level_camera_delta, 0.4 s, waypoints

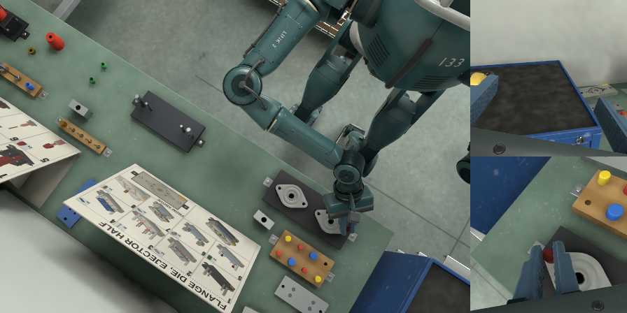R 286 1035 2, 15 74 -66, -98 1 -22, 12. L 598 785 -62, -65 7 -75, -72 25 65, 110. Base. Camera 1902, 0 98 18, 100 0 0

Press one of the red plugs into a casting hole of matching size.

R500507500500500500488 B500500500
